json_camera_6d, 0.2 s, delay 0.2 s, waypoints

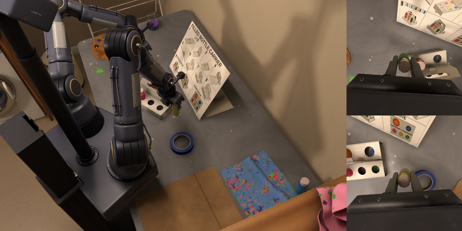R 11 -46 1393, 24 41 88, 77 48 -43, 28. L -128 -299 1549, 28 45 85, 59 62 -52, 30. Base. Camera 1250, -8 -60 -80
{"right": {"position": [0.011, -0.046, 1.393], "rotation": [0.597, -0.777, 0.201, 0.765, 0.476, -0.433], "gripper": 0.028}, "left": {"position": [-0.128, -0.299, 1.549], "rotation": [0.760, -0.643, 0.090, 0.587, 0.622, -0.519], "gripper": 0.030}, "base": [0.000, 0.000, 0.000]}

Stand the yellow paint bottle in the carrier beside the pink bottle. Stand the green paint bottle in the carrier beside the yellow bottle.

{"right": {"position": [-0.120, -0.104, 1.432], "rotation": [0.593, -0.778, 0.207, 0.771, 0.474, -0.424], "gripper": 0.026}, "left": {"position": [-0.128, -0.299, 1.548], "rotation": [0.767, -0.637, 0.083, 0.579, 0.631, -0.516], "gripper": 0.027}, "base": [0.000, 0.000, 0.000]}
